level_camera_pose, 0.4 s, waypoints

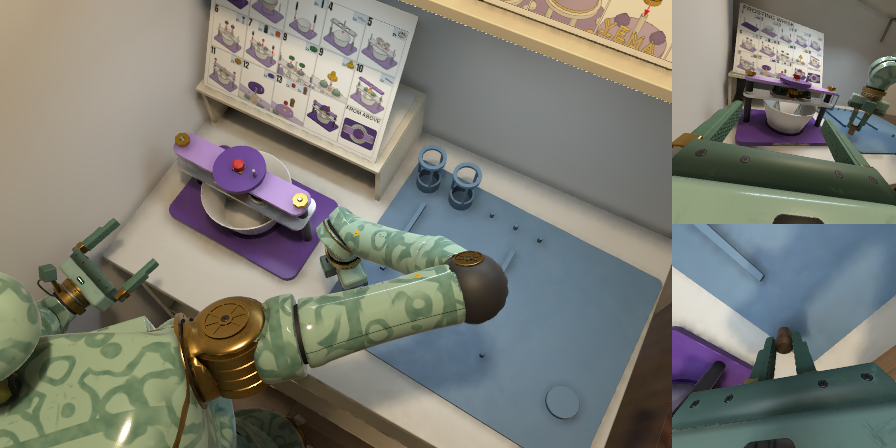R -26 1147 442, 0 100 0, 34 0 -94, 23. L -428 1046 476, 70 -4 72, 72 1 -70, 110. Base. Camera 2025, -4 90 44, 100 4 0
R493787361500600500534500406023 L393762369570496572572501430110 B500500500

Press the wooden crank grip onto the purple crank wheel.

R479753374500600500527500404000
